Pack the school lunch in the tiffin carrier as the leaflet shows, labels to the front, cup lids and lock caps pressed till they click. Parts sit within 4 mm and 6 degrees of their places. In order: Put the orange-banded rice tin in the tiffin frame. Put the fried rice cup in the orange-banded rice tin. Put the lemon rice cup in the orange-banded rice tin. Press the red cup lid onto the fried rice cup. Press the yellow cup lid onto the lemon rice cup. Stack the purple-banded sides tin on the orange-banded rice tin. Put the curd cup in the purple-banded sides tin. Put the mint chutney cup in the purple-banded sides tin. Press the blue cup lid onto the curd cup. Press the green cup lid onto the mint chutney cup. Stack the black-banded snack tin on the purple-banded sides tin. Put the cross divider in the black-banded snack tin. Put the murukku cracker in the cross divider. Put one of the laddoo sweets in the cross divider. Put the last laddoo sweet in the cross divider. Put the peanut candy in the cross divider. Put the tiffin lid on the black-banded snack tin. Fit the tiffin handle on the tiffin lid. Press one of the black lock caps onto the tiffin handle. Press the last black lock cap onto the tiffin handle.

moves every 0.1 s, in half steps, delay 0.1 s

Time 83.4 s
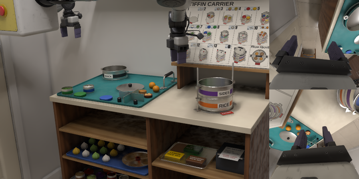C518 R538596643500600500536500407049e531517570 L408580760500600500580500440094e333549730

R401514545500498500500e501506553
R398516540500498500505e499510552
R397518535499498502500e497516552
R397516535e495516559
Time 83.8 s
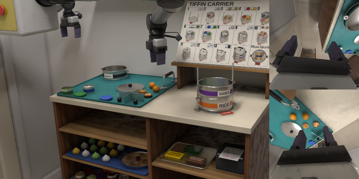C518 R516599652501600500537499407054e531519581 L408580760500600500580500440094e333549730

R397516535502498501500
R396518535500496500505
R394518534
R397518535e478524577
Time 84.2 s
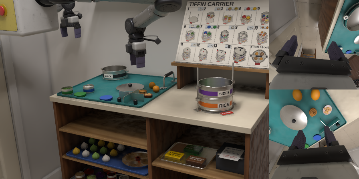C518 R490603661501600500539499408059e528524597 L408580760500600500580500440094e333549730

R397518535502498501500e473522582
R397518535502498501509
R396518535499498502500
R396516535
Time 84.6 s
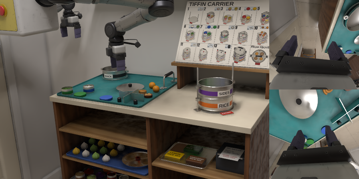C518 R470607668500600500540500408068e520531615 L408580760500600500580500440094e333549730

R396518535500498500500e448532580
R401520532e443530576
R415532528500498500500e444536561
R435544523e449540544
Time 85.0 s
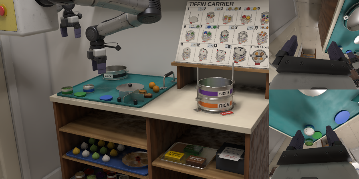C518 R448611675500600500541500409068e508539631 L408580760500600500580500440094e333549730

R463548511e467534523
R486542504
R499526502
R500512500
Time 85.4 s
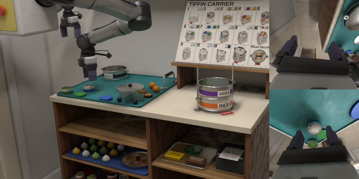C518 R441621677500600500541499409068e503545634 L408580760500600500580500440094e333549730

hold
hold
hold
R502522501
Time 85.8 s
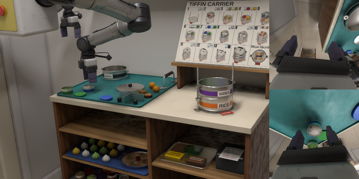C518 R441622677500600500541500409068e502545634 L408580760500600500580500440094e333549730

R502544501
R498544499
R500530500
R500516500
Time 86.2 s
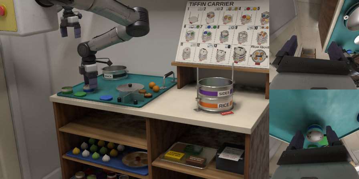C518 R441631677500600500541500409068e500550633 L408580760500600500580500440094e333549730

hold
R500500500
R500500500500500500494
hold
hold
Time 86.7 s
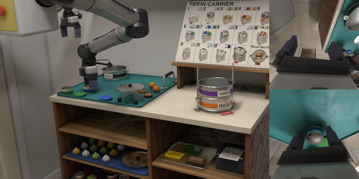C518 R441631677500600500541500409062e500550633 L408580760500600500580500440094e333549730

hold
R500500500500500500494
hold
R500500500500500500494
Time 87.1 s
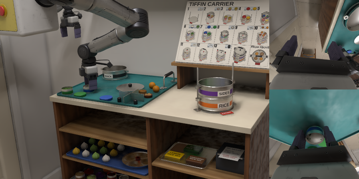C518 R441631677500600500541500409054e500550633 L408580760500600500580500440094e333549730

hold
R500500500500500500494
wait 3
R505470497e512478502
R515442494e527460496
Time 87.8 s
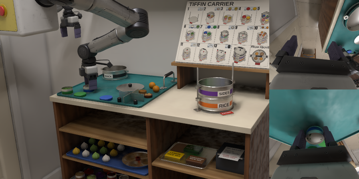C518 R441629677500600500541500409053e501549633 L408580760500600500580500440094e333549730

R541438484e544454477
R565450469500500500500e557454456
R584458458
R591466455
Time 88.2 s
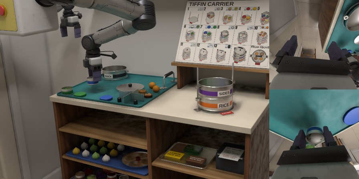C518 R451618672500600501542500409053e513539624 L408580760500600500580500440094e333549730

R595470456
R594470458e550458420
R595470456e544454420
R595470456e539454416
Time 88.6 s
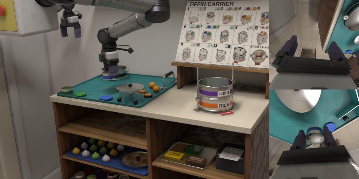C518 R475610661500600500542500409053e524530606 L408580760500600500580500440094e333549730

R597468457
R595468456
R595470456
R595470456
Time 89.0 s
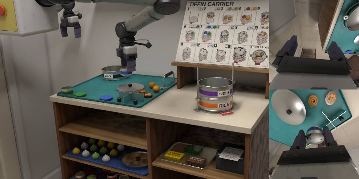C518 R493604653500600500542500409053e530522586 L408580760500600500580500440094e333549730

R596470454e507468422
R594470453e503466427
R594470453
R592470451
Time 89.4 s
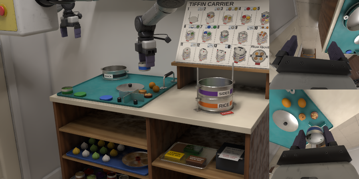C518 R517596641500600500542500409053e531515569 L408580760500600500580500440094e333549730

R593470449
R592472446
R589474443
R587472441
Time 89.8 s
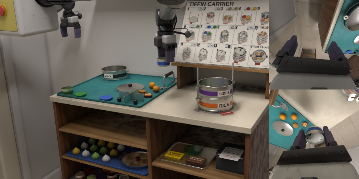C518 R537590630500600500542500409053e529513554 L408580760500600500580500440094e333549730

R584474438e488490454
R585476436e487486456
R582478431
R579482429
